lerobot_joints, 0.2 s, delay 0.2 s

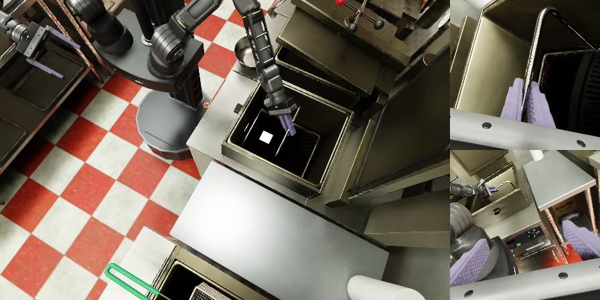R joints -67 -25 -62 131 26 63 98, 324 -46 1176, -9 90 -43, 96 -3 -27, 110. L joints -16 -40 -104 116 123 11 -71, 79 773 944, 41 70 -58, 0 -64 -77, 10. Torso joints 595. Camera 587 722 1919, -29 -15 -94, -47 88 1
{"right_j1.pos": -67.4, "right_j2.pos": -24.7, "right_j3.pos": -62.2, "right_j4.pos": 131.0, "right_j5.pos": 25.8, "right_j6.pos": 63.4, "right_j7.pos": 98.0, "right_grip.pos": 100, "left_j1.pos": -16.3, "left_j2.pos": -40.2, "left_j3.pos": -104.5, "left_j4.pos": 115.9, "left_j5.pos": 123.1, "left_j6.pos": 11.1, "left_j7.pos": -70.9, "left_grip.pos": 9, "t1.pos": 595.0}

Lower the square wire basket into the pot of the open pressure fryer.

{"right_j1.pos": -67.4, "right_j2.pos": -24.7, "right_j3.pos": -62.2, "right_j4.pos": 131.0, "right_j5.pos": 25.8, "right_j6.pos": 63.4, "right_j7.pos": 98.0, "right_grip.pos": 100, "left_j1.pos": -16.2, "left_j2.pos": -40.3, "left_j3.pos": -104.4, "left_j4.pos": 115.8, "left_j5.pos": 122.9, "left_j6.pos": 11.0, "left_j7.pos": -70.8, "left_grip.pos": 20, "t1.pos": 595.3}
